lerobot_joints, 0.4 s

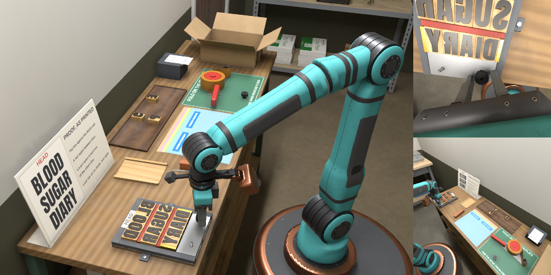R joints -18 -8 120 0 68 -160, 529 152 47, -1 0 -100, -4 -100 0, 38. Camera 662 1046 942, -13 -81 -57, -99 14 2
{"j1.pos": -17.9, "j2.pos": -7.6, "j3.pos": 119.6, "j4.pos": 0.1, "j5.pos": 68.2, "j6.pos": -160.1, "grip.pos": 35}

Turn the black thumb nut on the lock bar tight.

{"j1.pos": -18.1, "j2.pos": -7.8, "j3.pos": 119.7, "j4.pos": -0.3, "j5.pos": 68.0, "j6.pos": -158.2, "grip.pos": 17}
